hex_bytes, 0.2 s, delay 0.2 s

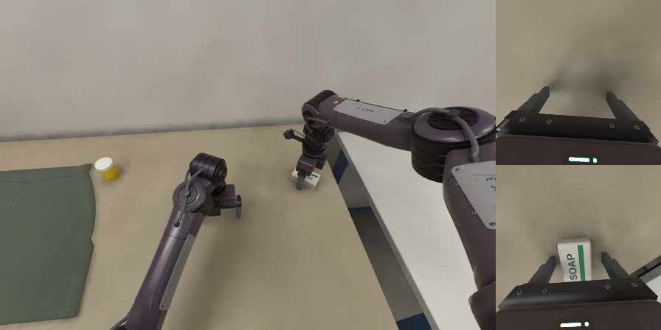R 194 632 500, 0 100 0, 54 0 84, 88. L -89 617 342, 0 100 0, 100 0 10, 110. Base. Head -6 49. Camera 844, 0 75 66, 100 0 0

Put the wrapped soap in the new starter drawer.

8057FF8007FD8088049C58007FC800800800800000800800800800800
